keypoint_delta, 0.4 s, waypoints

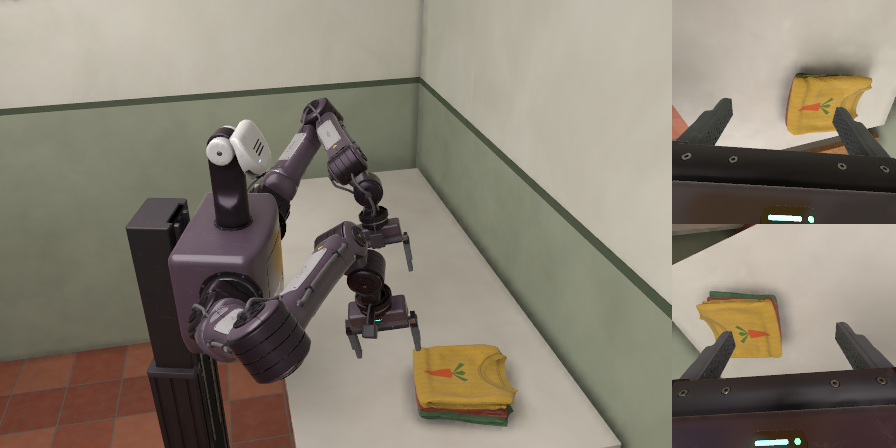R 86 825 947, 21 97 13, -98 21 7, 109. L 101 826 1228, 20 97 -15, 98 -21 -3, 109. Base. Camera 1087, -1 49 87, 100 2 0

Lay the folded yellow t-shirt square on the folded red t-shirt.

done
